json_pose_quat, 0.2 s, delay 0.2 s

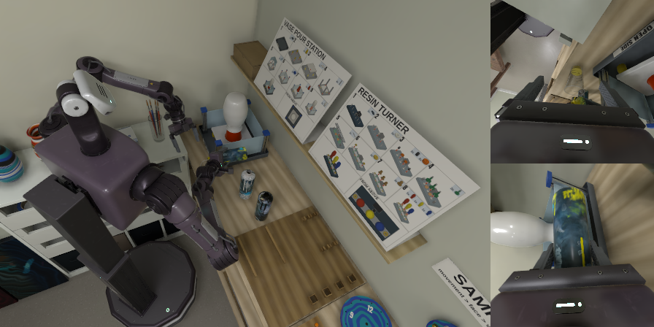R 530 -160 151, 91 8 -40, -34 -37 -86, 65. L 481 30 162, -18 -47 -86, 97 -22 -8, 110. Base. Camera -219 -591 1174, 58 25 -78, 50 -86 9
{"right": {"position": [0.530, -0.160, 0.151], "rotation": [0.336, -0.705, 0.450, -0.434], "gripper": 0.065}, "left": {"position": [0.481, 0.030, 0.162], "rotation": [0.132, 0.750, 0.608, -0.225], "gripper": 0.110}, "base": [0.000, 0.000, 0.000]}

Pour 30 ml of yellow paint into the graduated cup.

{"right": {"position": [0.530, -0.160, 0.152], "rotation": [0.337, -0.704, 0.449, -0.435], "gripper": 0.055}}
